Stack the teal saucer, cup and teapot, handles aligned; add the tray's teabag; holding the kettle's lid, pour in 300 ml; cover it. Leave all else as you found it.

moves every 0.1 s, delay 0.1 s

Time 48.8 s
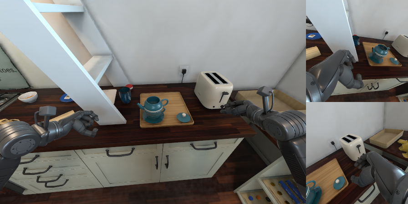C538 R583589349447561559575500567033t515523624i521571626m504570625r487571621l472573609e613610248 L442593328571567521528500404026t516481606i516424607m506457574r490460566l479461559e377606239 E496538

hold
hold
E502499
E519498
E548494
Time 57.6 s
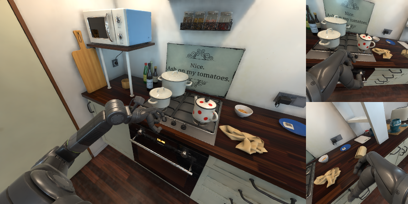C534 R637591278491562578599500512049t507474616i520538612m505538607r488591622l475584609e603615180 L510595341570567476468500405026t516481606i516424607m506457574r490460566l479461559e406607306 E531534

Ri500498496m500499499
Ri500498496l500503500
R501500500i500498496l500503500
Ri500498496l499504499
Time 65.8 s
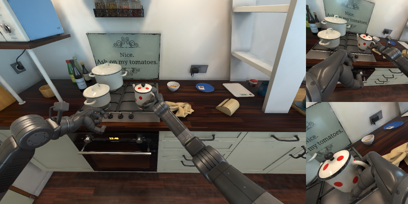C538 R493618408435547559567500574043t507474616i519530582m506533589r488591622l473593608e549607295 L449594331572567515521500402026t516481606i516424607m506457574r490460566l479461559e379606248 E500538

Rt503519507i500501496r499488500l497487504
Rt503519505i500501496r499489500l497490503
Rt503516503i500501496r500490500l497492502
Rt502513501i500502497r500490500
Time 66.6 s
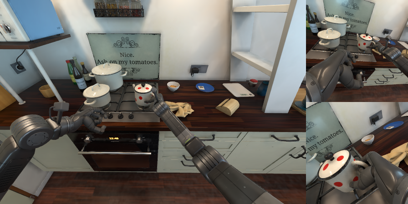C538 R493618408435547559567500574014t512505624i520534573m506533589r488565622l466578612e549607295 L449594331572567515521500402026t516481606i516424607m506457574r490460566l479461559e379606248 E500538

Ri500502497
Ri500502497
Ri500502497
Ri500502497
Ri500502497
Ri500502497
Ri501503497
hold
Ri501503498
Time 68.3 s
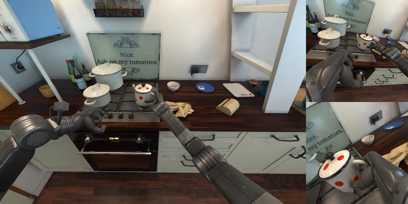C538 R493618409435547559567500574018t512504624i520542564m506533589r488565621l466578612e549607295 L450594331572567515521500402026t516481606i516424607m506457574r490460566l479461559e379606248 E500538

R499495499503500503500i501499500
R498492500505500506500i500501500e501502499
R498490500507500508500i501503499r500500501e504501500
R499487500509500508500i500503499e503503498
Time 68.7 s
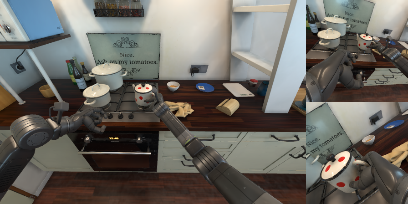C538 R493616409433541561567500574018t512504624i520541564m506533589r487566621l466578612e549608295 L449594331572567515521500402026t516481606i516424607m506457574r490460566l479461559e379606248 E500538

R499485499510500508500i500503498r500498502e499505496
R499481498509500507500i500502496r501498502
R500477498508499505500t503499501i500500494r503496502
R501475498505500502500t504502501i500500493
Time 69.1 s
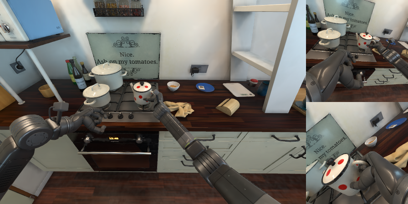C538 R492611409430529565568498574021t510503624i521544566m506533589r487566622l466578612e550609293 L449594331572567515521500402026t516481606i516424607m506457574r490460566l479461559e379606247 E500538

R503477498503500501500t504504502r503496501
R502479498t505507502i500500493
R502487499t506509503r501498499
R500491499502500503500
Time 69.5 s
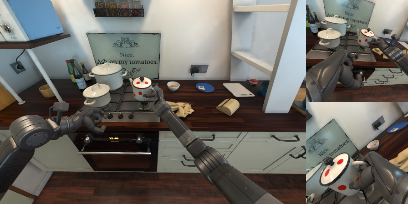C538 R492605409430527566567496574023t511500625i520542564m506533589r489564622l466578612e551608294 L449594331572567515521500402026t516481606i516424607m506457574r490460566l479461559e379606247 E500538

hold
hold
R501496497502500502500
hold
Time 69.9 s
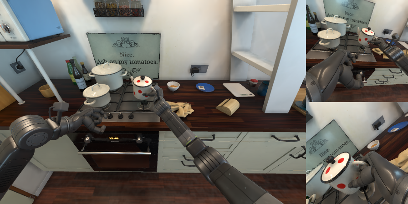C538 R492604409430526566568496574021t514502626i521542563m506533589r488565621l466578612e551608294 L449594331572567515521500402026t516481606i516424607m506457574r490460566l479461559e379606247 E500538

R513494492502501502500
R533491482501504501500e527512490
R549491473499507500500
R554490469499507500500
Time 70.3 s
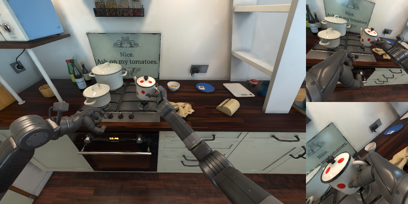C538 R501603404432527569570496571021t514502626i521542563m506533589r488565621l466578612e556611291 L450594331572567515521500402026t516481606i516424607m506457574r490460566l479461559e380606247 E500538

R553490470499507500500
R552489471500507500500e537510480
R552490471500507500500
R552490471500507500500
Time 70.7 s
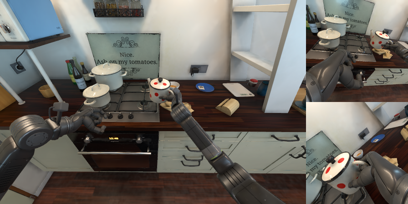C538 R521600393441531574577497563021t514502626i521542563m506533589r488565621l466578612e571616283 L449594331572567515521500402026t516481606i516424607m506457574r490460566l479461559e379606247 E500538

R552490470499507500500
R551490469499507500500e536500477
R551491468500507500500
R550492468500506499500
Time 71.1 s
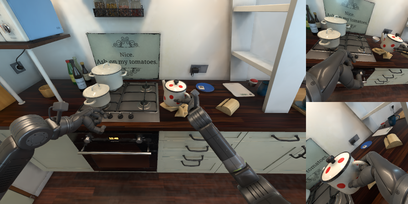C538 R542597381449535579583497555021t514502626i521542563m506533589r488565621l466578612e586618274 L449593331572567515521500402026t516481606i516424607m506457574r490460566l479461559e379606247 E500538

R548493467500506499500
R546493466500507500500e533493469
R544494465500507500500e533491467
R543494465500506499500
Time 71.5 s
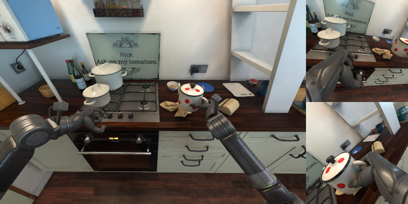C538 R561596368457538582588497548021t514502626i521542563m506533589r488565621l466578612e599616262 L449593331572567515521500402026t516481606i516424607m506457574r490460566l479461559e379606247 E500538

R542496464500506499500
R541495463500506500500
R540496462500506500500e529480456
R540495463500506499500e527476454
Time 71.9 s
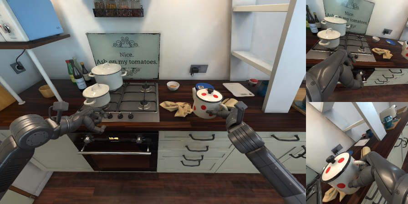C538 R578595353464541584591497541021t515502626i521542562m506533589r488565621l466578612e611612247 L449593331572567515521500402026t516481606i516424607m506457574r490460566l479461559e378606248 E500538

R540496463500506499500
R539495463500506499500
R530496471
R516495485
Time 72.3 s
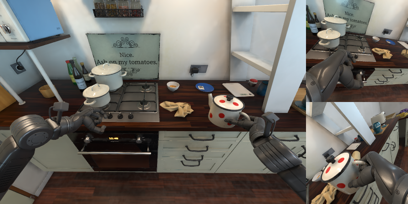C538 R594595339471544585594496534021t515502626i521542562m506533589r488565621l466578612e621602228 L449594331572567515521500402026t516481606i516424607m506457574r490460566l479461559e378606248 E500538

R504496496502501500500
hold
hold
R500497500
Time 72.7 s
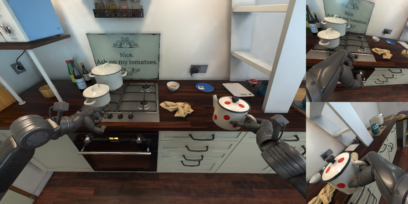C538 R596595337472544585594496533021t515502626i521542562m506533589r488565621l466578612e621600222 L449594331572567515521500402026t516481606i516424607m506457574r490460566l479461559e378606248 E500538

B500499500
B501497499
R500496499502500500500 B501493499
B502489498
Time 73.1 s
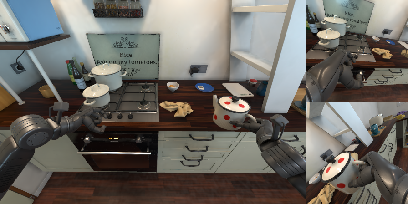C538 R596595337473544585594495533021t515502626i521542562m506533589r488565621l466578612e622600223 L449593331572567516521500402026t516481606i516424607m506457574r490460566l479461559e379606248 E500538

B503485498
B504481497
R501498500 B504478496
B504474496
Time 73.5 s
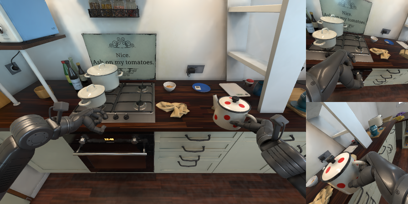C538 R597595337473544585594495533021t515502626i521542562m506533589r488565621l466578612e621600222 L449594331572567515521500402026t516481606i516424607m506457574r490460566l479461559e378606247 E500538

B505471495
B506467495
B507464494
B507461494
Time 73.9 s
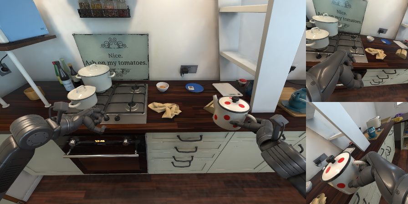C538 R596595337473544585594495533021t515502626i521542562m506533589r488565621l466578612e620600222 L449594331572567516521500402026t516481606i516424607m506457574r490460566l479461559e377606247 E500538

B508457493
B508454492
B509452492
B509449492
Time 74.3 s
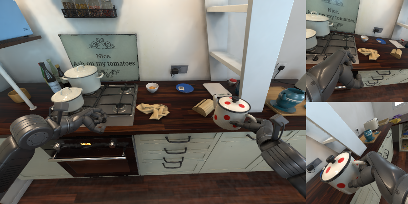C538 R596595337473544585594495533021t515502626i521542562m506533589r488565621l466578612e619600222 L449594331572567515521500402026t516481606i516424607m506457574r490460566l479461559e376606247 E500538

B510446492
B510444491
B510442490
B510440490
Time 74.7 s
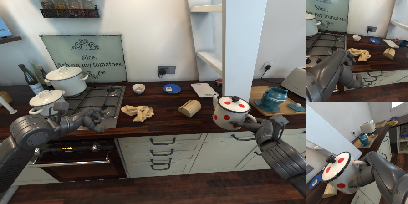C538 R596595337473544585594495533021t515502626i521542562m506533589r488565621l466578612e619600222 L449594331572567515521500402026t516481606i516424607m506457574r490460566l479461559e376606247 E500538

B511439490
B512436490
B512434489
B512432489
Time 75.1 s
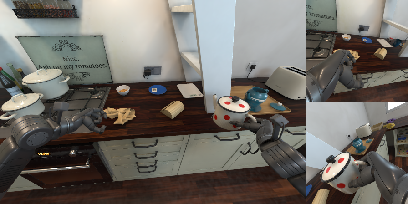C538 R597595337473544585594495533021t515502626i521542562m506533589r488565621l466578612e619600222 L449594331572567515521500402026t516481606i516424607m506457574r490460566l479461559e375606247 E500538

B512431489
B512431489
B512430488
B512430488
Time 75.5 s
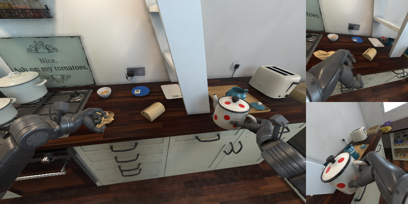C538 R596595337473544585594495533021t515502626i521542562m506533589r488565621l466578612e618600222 L449593331572568515521500402026t516481606i516424607m506457574r490460566l479461559e374606246 E500538

R498496499503500500500 B513429488
B513430489
B513428489
B512428489
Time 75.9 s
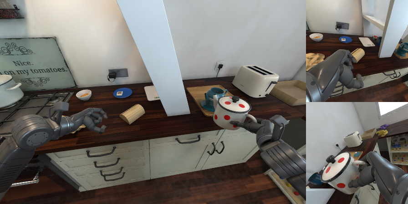C538 R597595337473544586594494533021t515502626i521542562m506533589r488565621l466578612e618601222 L449594331572567515521500402026t516481606i516424607m506457574r490460566l479461559e375606247 E500538

B512430488
B512431488
B513431489
B512433490
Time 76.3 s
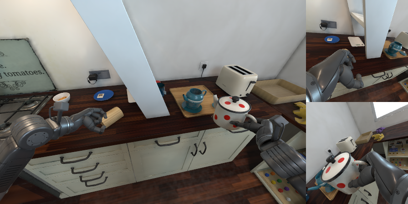C538 R596595337473544586594494533021t515502626i521542562m506533589r488565621l466578612e618601222 L449593331572567515521500402026t516481606i516424607m506457574r490460566l479461559e375606247 E500538

B512434489
B511435489
B511436490
B511440490
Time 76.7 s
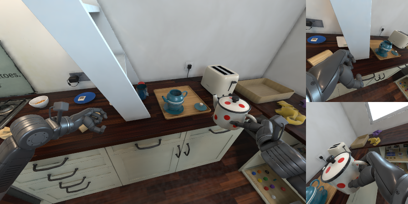C538 R596595337473544586594494533021t515502626i521542562m506533589r488565621l466578612e618601222 L449594331572567515521500402026t516481606i516424607m506457574r490460566l479461559e375606247 E500538

B511440490
B510443491
B510446492
B509448491
